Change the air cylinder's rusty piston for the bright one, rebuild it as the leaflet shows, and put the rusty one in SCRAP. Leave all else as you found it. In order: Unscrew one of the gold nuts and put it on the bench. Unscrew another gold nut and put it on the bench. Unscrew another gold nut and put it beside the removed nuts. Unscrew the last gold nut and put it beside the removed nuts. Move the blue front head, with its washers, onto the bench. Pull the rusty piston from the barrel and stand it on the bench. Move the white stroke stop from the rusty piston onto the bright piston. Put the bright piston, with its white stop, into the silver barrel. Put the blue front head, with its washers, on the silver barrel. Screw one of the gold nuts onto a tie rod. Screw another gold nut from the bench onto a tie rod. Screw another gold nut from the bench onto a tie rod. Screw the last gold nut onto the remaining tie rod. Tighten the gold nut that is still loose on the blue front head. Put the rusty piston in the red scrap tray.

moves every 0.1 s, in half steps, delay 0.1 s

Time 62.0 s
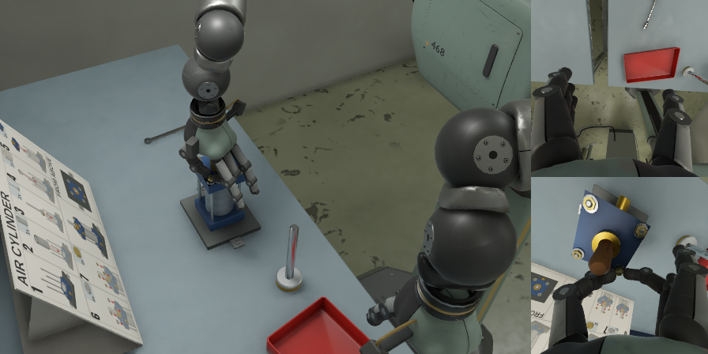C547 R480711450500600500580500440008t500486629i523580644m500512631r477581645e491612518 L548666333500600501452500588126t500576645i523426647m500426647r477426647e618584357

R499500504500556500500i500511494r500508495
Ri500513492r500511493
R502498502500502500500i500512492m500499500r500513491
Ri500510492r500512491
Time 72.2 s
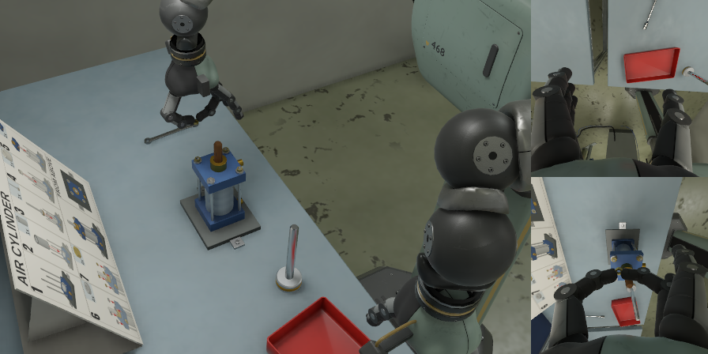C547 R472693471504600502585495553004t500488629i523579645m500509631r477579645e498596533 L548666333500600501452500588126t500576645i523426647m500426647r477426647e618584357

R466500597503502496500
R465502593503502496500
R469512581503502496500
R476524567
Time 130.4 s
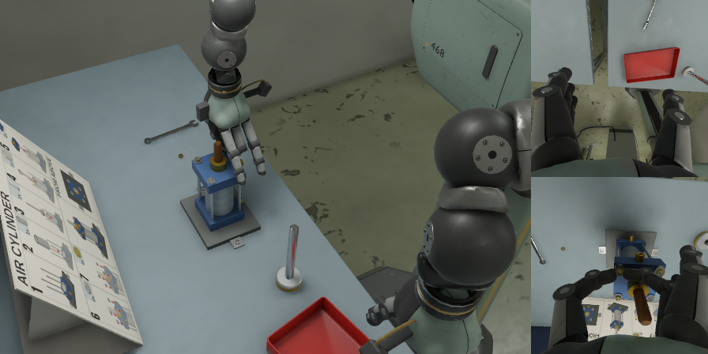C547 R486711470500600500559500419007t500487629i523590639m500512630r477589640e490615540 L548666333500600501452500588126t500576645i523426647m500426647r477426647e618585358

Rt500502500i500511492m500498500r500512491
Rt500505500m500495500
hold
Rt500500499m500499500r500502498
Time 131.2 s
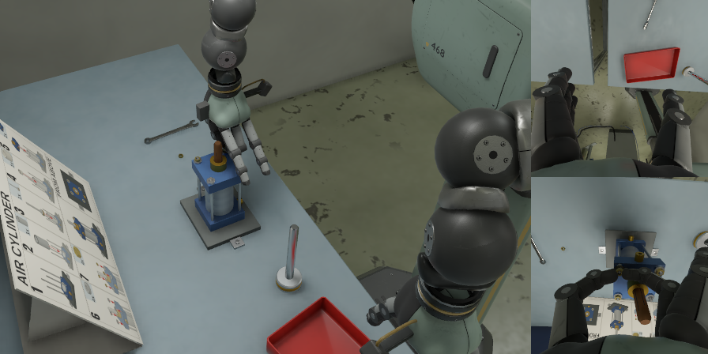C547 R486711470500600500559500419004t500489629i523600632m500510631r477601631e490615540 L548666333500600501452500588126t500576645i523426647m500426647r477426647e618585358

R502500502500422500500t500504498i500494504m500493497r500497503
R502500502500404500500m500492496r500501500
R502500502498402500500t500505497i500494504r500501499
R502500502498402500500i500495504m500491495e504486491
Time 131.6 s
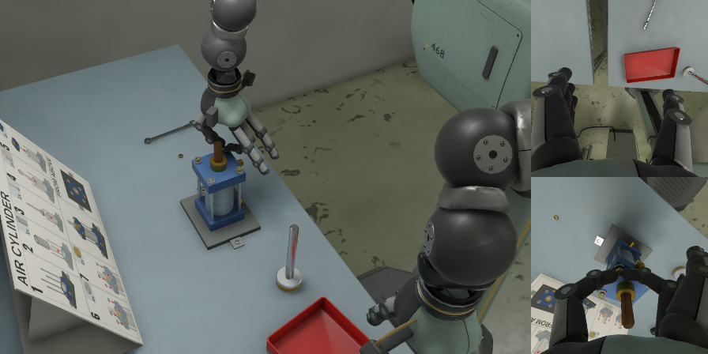C547 R486711470500600500594500465004t500489629i523593636m500510631r477594636e491613539 L548666333500600501452500588126t500576645i523426647m500426647r477426647e618585358

R502500502500402500500t500506497i500495504m500490495r500496502
R502500502500402502500t500506496i500494504m500489494r500494504
R502500502500410500500t500507496i500496502r500493504
R502500502500442500500i500497502m500488493r500493504e503488495
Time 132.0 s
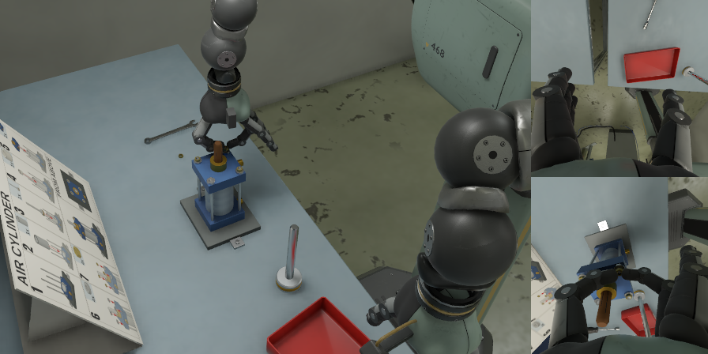C547 R486711470500600500593500537004t500489629i523587641m500510631r477590639e492610538 L548666333500600501452500588126t500576645i523426647m500426647r477426647e618585358

Ri500496502r500493504
Ri500496502r500493504
Rr500494503
Rt500506497m500490495r500497501
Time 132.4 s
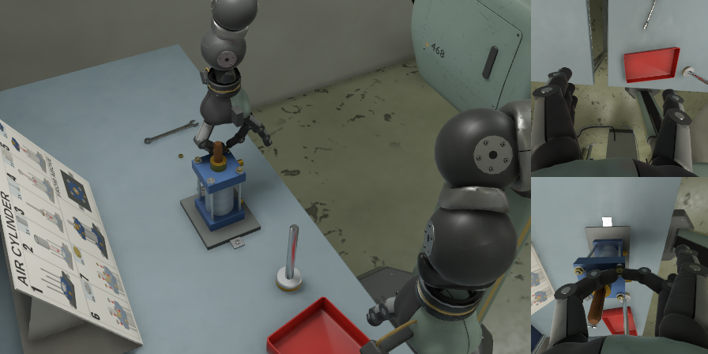C547 R486711470500600500585500552004t500489629i523582643m500510631r477582643e493608537 L548666333500600501452500588126t500576645i523426647m500426647r477426647e618585358

R504500501500502500500t500502499i500501500m500497498r500501499
R502500500500512500500t500499500i500502499m500501500r500504498
R502500500500548500500
R502500500500588500500t500498500
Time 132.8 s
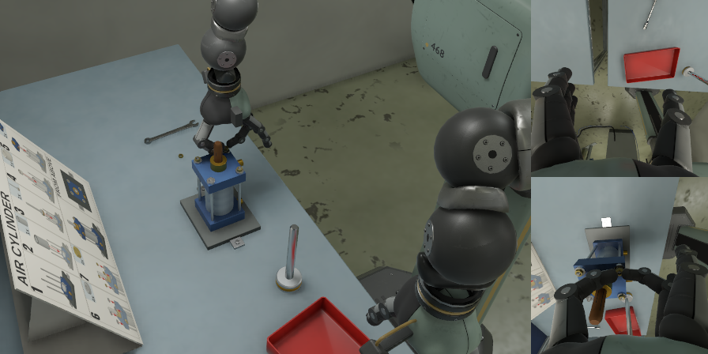C547 R486711470500600500590500544005t500488629i523583643m500511630r477582643e492608537 L548666333500600500452500588126t500576645i523426647m500426647r477426647e618585358

R502500502500608500500m500501500e495514505
R502498502500610500500m500501500
R502498502500608500500m500501500
R502498502500608500500i500504498r500505497
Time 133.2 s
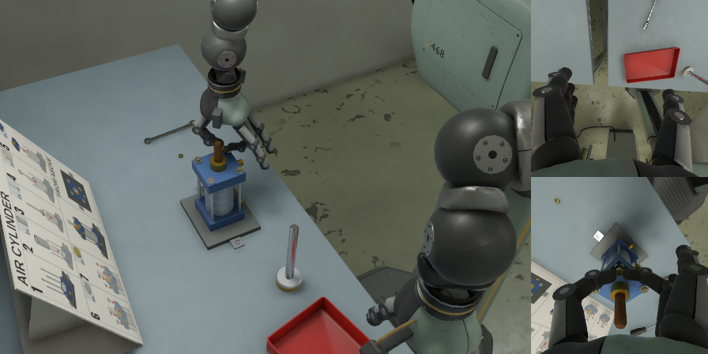C547 R486711470500600500594500466007t500487629i523584642m500512631r477583642e491611539 L548666333500600501452500588126t500576645i523426647m500426647r477426647e618585358

R502498502500608500500i500511493r500511493e496512499
R502500502500602500500i500513491r500514491
R502498500500564500500i500511492r500513491
Ri500509493
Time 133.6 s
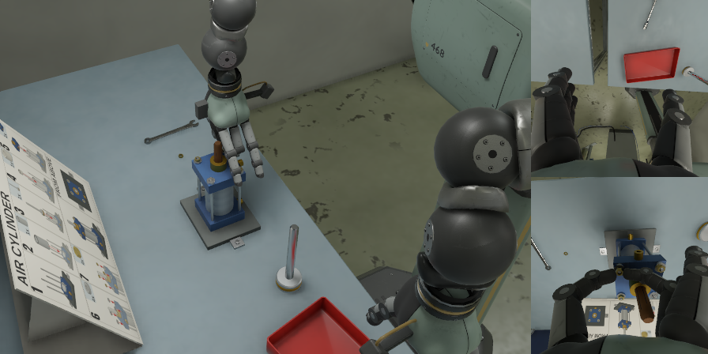C547 R486711470500600500545500411008t500487629i523594636m500512631r477595635e491615540 L548666333500600500452500588126t500576645i523426647m500426647r477426647e618585358

R502500502500502500500i500506495r500505496
Rr500503497
Rt500502500i500502498m500498500r500502498
Rt500505500m500495500
Rm500495500
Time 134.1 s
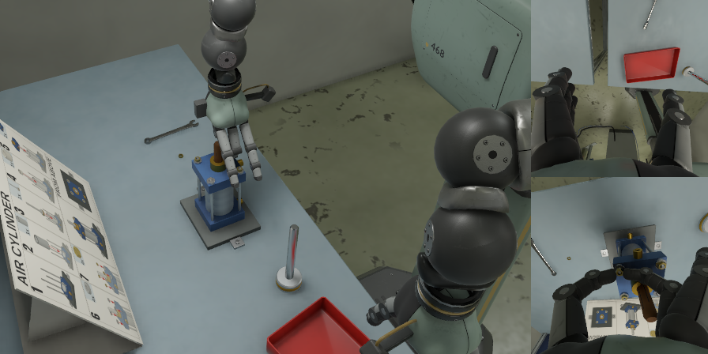C547 R486711470500600500542500409007t500487629i523602630m500512631r477602630e490615540 L548666333500600501452500588126t500576645i523426647m500426647r477426647e618585358

Rt500500499m500498498
Rt500502497i500497502m500494496r500497502
Ri500495504r500495504
R500498502500494500500t500504498m500494497r500495504
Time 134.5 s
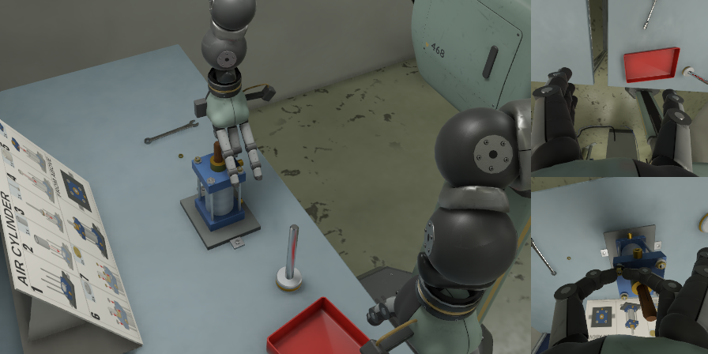C547 R486711470500600500542500409005t500488629i523601630m500511631r477601630e490615540 L548666333500600501452500588126t500576645i523426647m500426647r477426647e618585358

R500498502500458500500i500496503m500493497r500496503
R502498502500420500500t500505498i500496504m500492496r500495504e502490492
R502498502500402500500t500505497i500495504m500491495r500495504
R502498502498400500500t500506497i500493505m500490495r500495504e506482493
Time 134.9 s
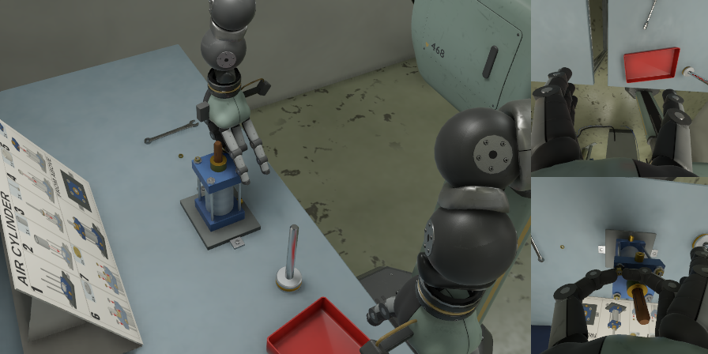C547 R486711470500600500568500427005t500488629i523597634m500511631r477596634e491614539 L548666333500600500452500588126t500576645i523426647m500426647r477426647e618585358

R502498502498400500500t500506496m500489494r500493504
R502498502500406502500t500507496i500494504r500493504
R502500502500442502500i500493504m500488493r500493504
R502500502500480500500t500508495i500493504m500487492r500495503
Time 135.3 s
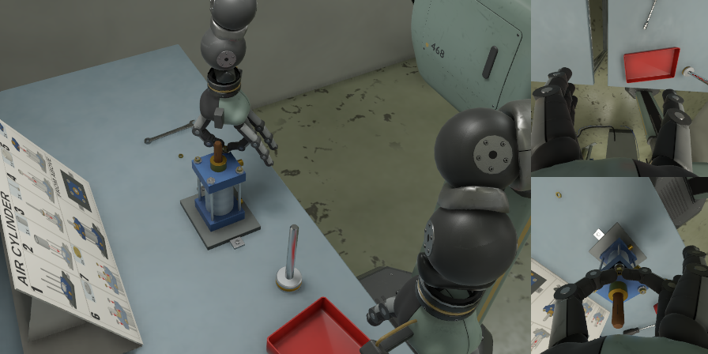C547 R486711470500600500600500492005t500488629i523590639m500511631r477588640e492611538 L548666333500600501452500588126t500576645i523426647m500426647r477426647e618585358

Ri500494503r500494503
Ri500495503r500494503
Rt500506496i500497501m500490494r500497502
R502500502500502500500t500502499i500501500m500496498r500501499
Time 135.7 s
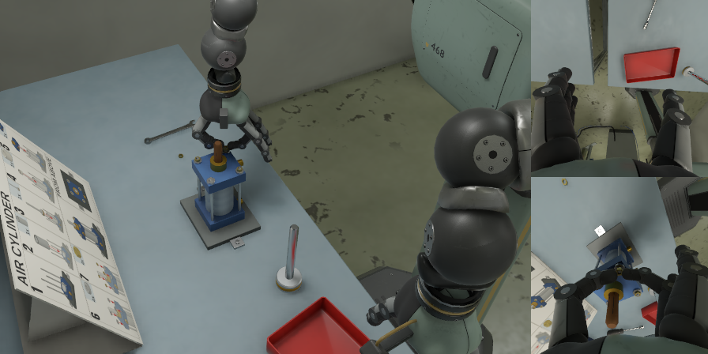C547 R486711470500600500600500501005t500488629i523582643m500511631r477581643e492611538 L548666333500600501452500588126t500576645i523426647m500426647r477426647e618585358

R502500502500508500500t500499500i500503498m500501500r500504498
R502500502500530500500
R502500502500552500500t500498500
R502500502500562500500m500501500e496508497
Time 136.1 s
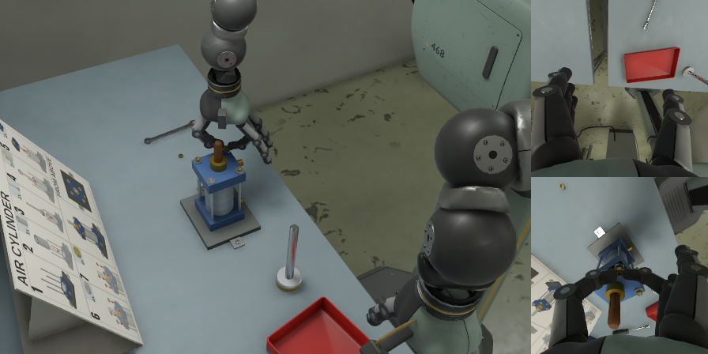C547 R486711470500600500600500491006t500487629i523583643m500511631r477583642e491611538 L548666333500600501452500588126t500576645i523426647m500426647r477426647e618585358

R502500502500560500500t500499500
R502498500500538500500m500501500
hold
Ri500507496r500507496
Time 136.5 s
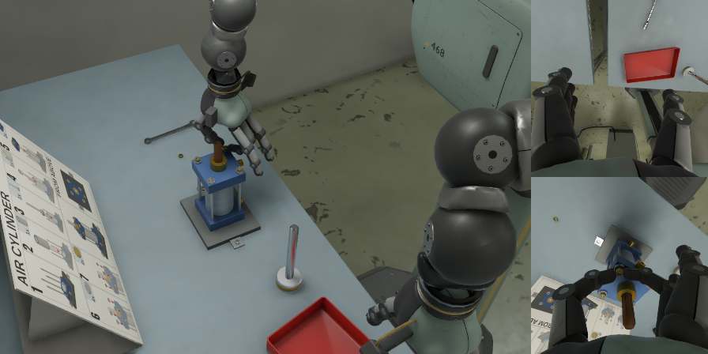C547 R486711470500600500588500453008t500486629i523584642m500512631r477584642e491613539 L548666333500600501452500588126t500576645i523426647m500426647r477426647e618585358

Ri500511493r500512493
Rt500502500i500518488m500498500r500517488
Rt500505500m500494500
hold
